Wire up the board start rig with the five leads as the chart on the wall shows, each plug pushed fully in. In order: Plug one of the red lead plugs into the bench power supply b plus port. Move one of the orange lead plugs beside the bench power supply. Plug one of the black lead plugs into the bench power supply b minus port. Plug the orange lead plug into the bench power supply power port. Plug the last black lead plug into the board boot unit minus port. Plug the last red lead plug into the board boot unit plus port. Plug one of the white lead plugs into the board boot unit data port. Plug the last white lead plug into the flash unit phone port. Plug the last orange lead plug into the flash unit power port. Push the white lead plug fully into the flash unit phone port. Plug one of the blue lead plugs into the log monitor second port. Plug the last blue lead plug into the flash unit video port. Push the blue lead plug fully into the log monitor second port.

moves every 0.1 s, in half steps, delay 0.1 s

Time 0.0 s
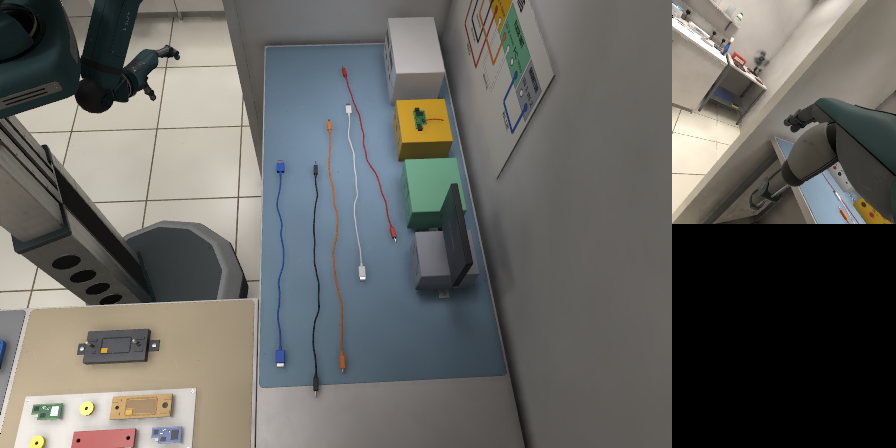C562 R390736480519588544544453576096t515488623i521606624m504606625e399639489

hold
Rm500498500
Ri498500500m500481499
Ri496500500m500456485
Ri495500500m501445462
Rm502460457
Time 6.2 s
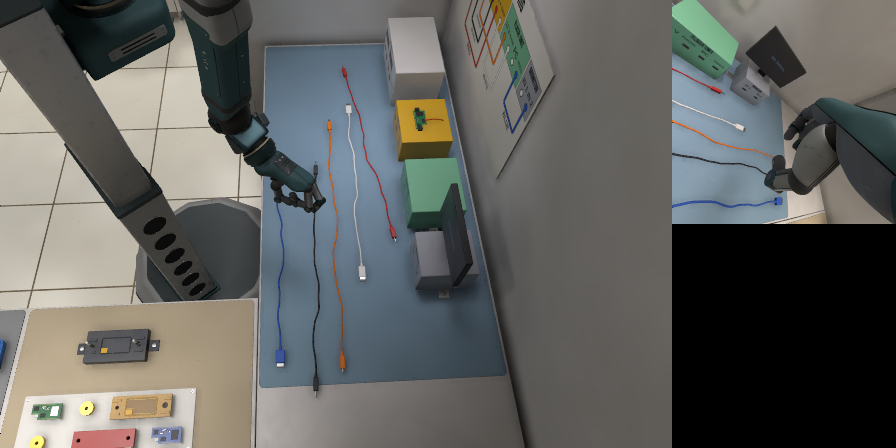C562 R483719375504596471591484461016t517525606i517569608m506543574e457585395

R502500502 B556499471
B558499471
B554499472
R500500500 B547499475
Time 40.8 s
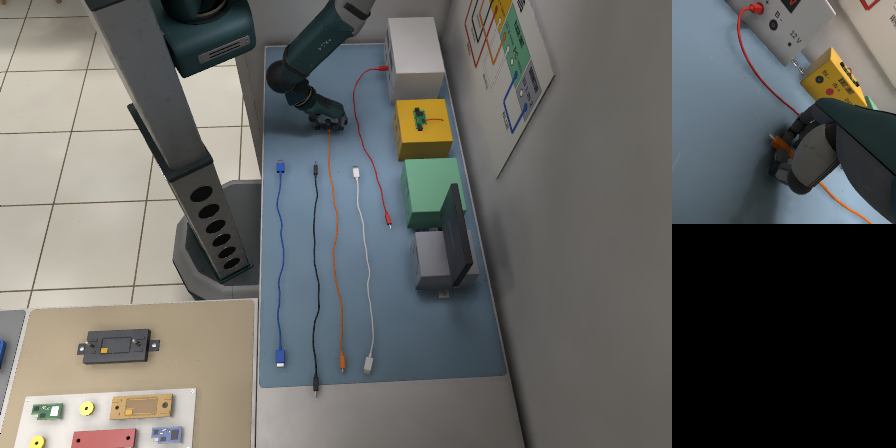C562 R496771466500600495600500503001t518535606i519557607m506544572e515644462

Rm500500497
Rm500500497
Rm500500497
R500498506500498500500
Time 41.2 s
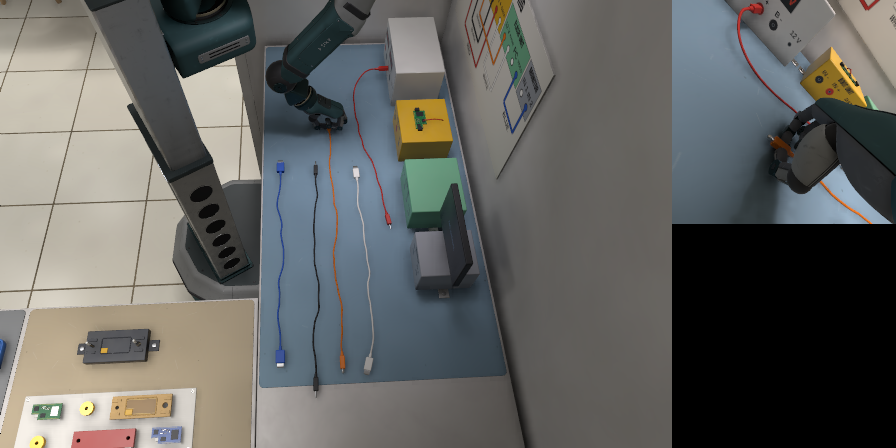C562 R496771466500600495600500503000t518535606i520557608m506544568e515644462

R500484534500486500500i500491495m500500497
R501472568500472500500
R500476592500462500500m501500497
R503486600500460500500
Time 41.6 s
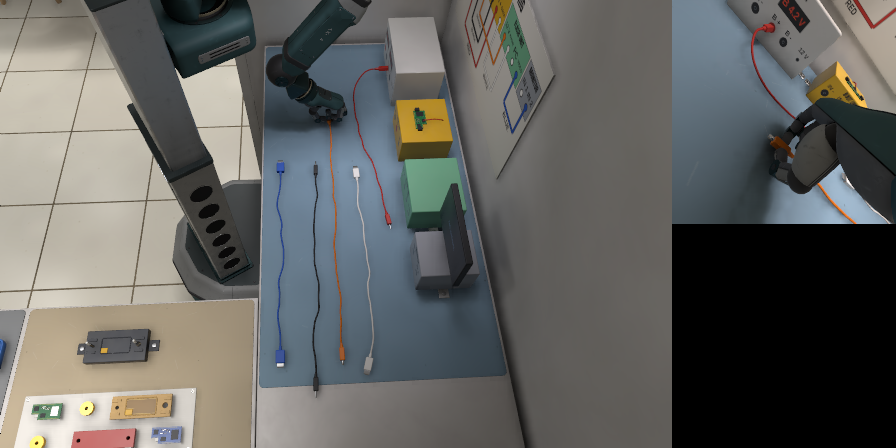C562 R496768473501600495599500514000t518535606i518557608m506544565e515640471

R524492594500466500500
R547494575500478500500
R568498527500498500500m500501500
R584500480500516500500
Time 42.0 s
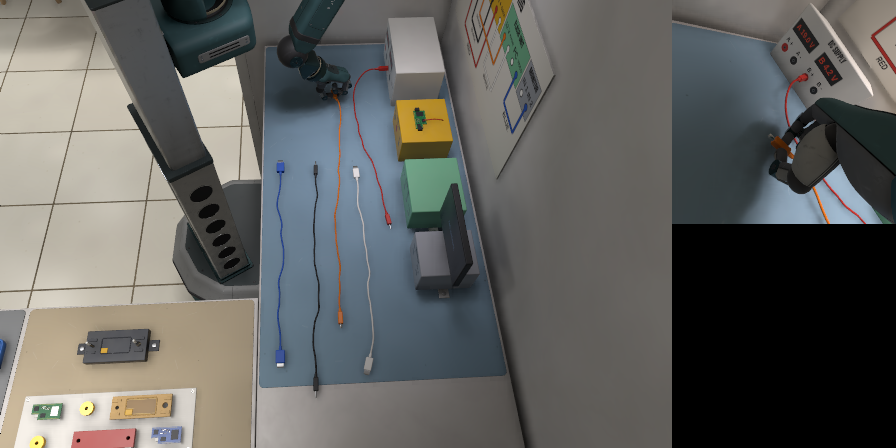C562 R502766492502600495593500537000t518535606i518557608m507544563e511633491

R589506454502524500500
R584514450502524500500
R552522465508526503500
R521526485518530503500
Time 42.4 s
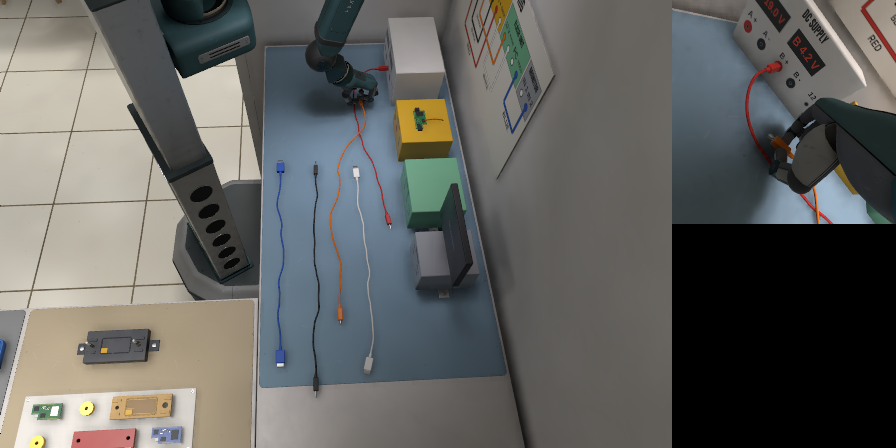C562 R520767485501600496597500523001t518535606i518557608m507545563e513629480

R506518494524538502500
R502506498530542500500
R502500498532544498500
R502502500532542496500
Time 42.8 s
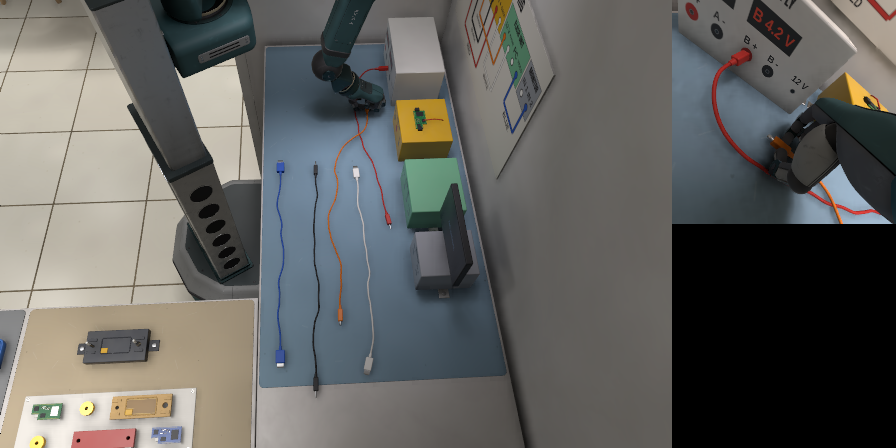C562 R523771484500599513600500496001t518535606i518557608m507545563e514633477

R502504502535542492500
R502504502535540488500
R502502502537538486500
R504502502537536483500
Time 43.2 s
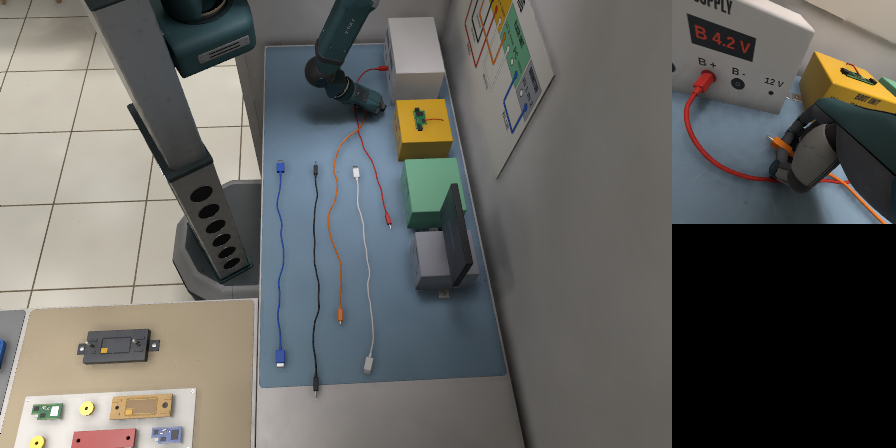C562 R524771485513592536594500466000t518535606i519556607m507545563e514639476

R504504502538532479500
R504504504540530477500
R504504504540526473500
R504504504538522471500
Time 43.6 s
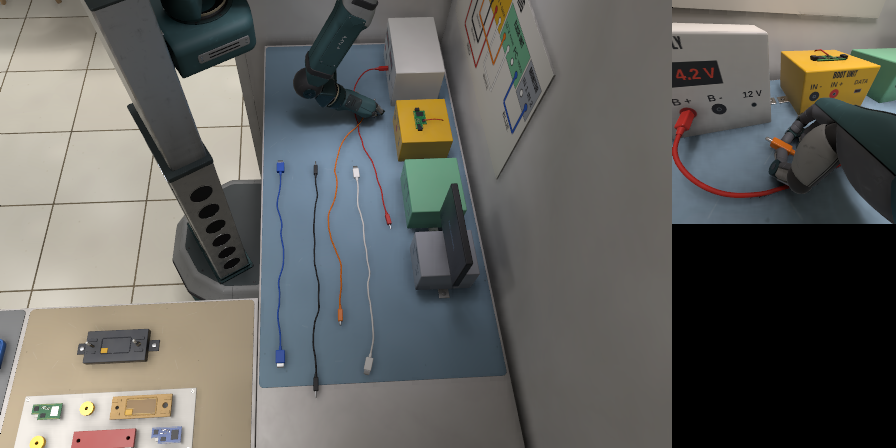C562 R526770486537576554583500444000t518535606i519556607m507545563e514651475

R502502502523512482500
R500500500509504493500
hold
R500502502
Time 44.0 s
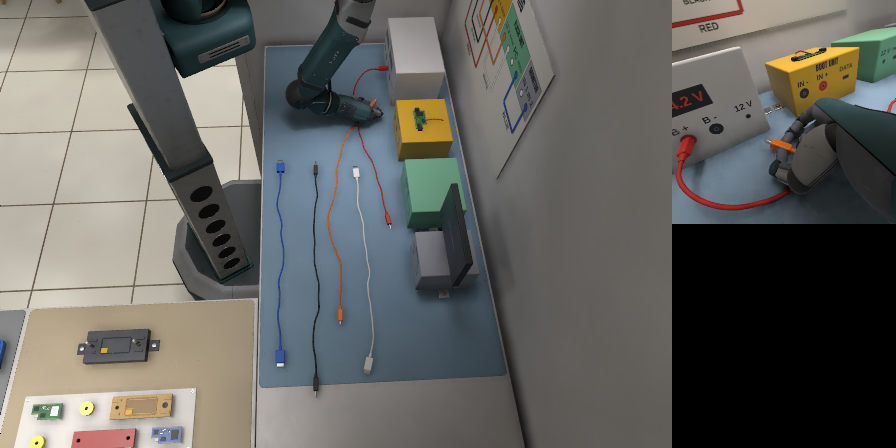C562 R527770486552559562576500436000t518535606i519556607m507545563e513661475

Rt500507497i501493496
Rt500502499i500497499
Rt500499500i500501500
Rt500496502i499503500
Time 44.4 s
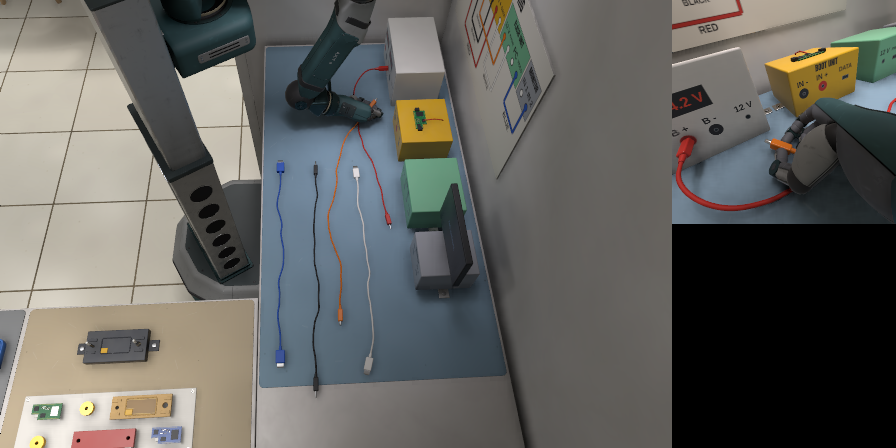C562 R527770486552559562576500435001t518535606i518557608m507545563e513661475

Rt500495501i499505499
Rt500492500i499510499m500499505
Rt500495500i499507500
Rt500498499m499500511
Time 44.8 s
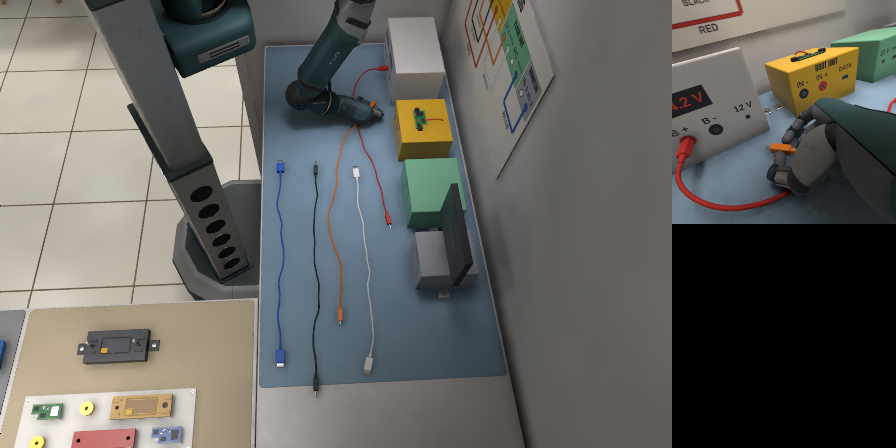C562 R527770486552559562576500435009t518529607i518563607m507544563e513661475

R498498500498500500500
R487472483486496501500m499501508
R472446466470494504500m500502508
R458452445455490507500m500501503
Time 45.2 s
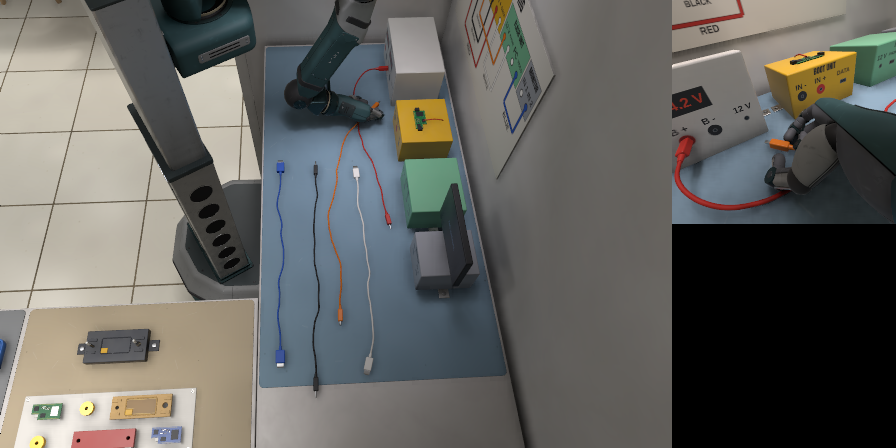C562 R526768485551562559577497436013t518527606i517567608m506543574e513658474

R447474430443486510500m500500499
R443490424439486512500
R443496424441486516500
R443498424445486518500m500500499
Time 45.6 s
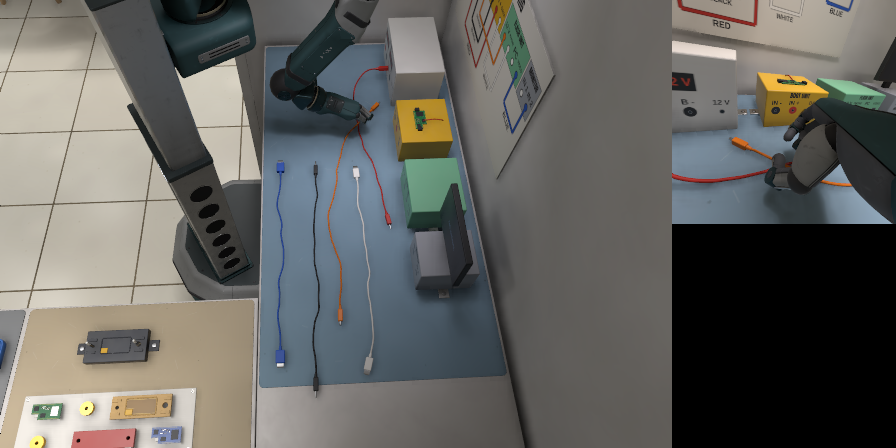C562 R515761469542584534583480448013t518527606i517567608m506544575e515649461

R443498420444486520500
R443498420446486524500
R443500420450484529500
R443500420452484531500
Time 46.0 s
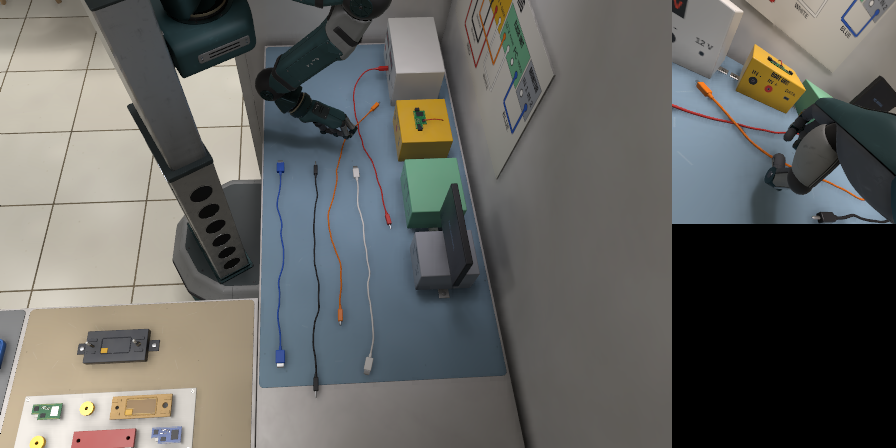C562 R502761451525597500591476467013t518527606i517567608m506544574e512647444

R443502420456484533500
R443506420459484535500
R445508424464484534500
R463506451476490522500
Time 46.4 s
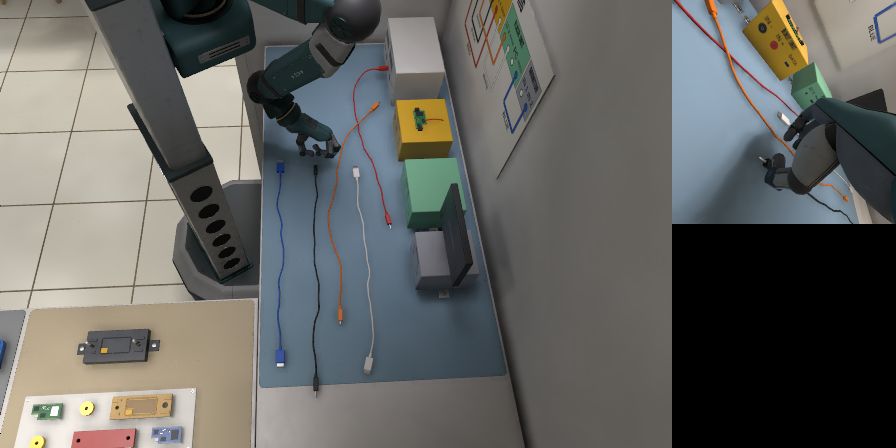C562 R488762433503595469598492485013t518527606i517567608m506544574e505643424

hold
hold
hold
R516516505500494500500
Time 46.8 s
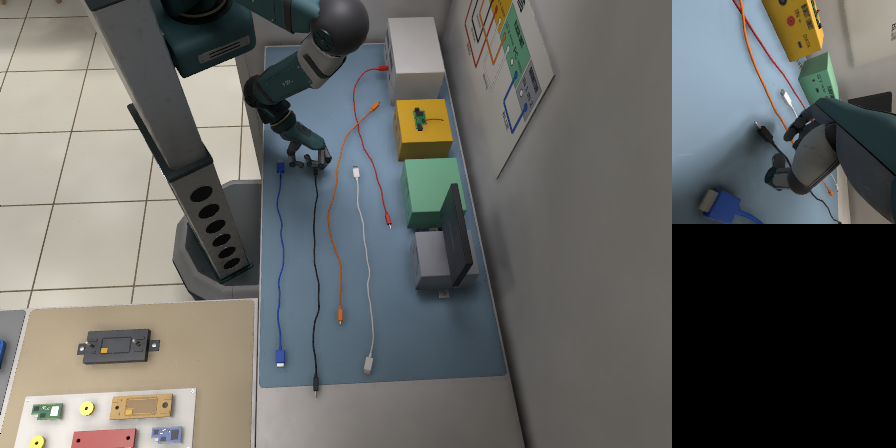C562 R484763427496591460599500490013t518527606i517567608m506544574e500642418

R529534512500488500500
R523538510
R510530505
R500518502
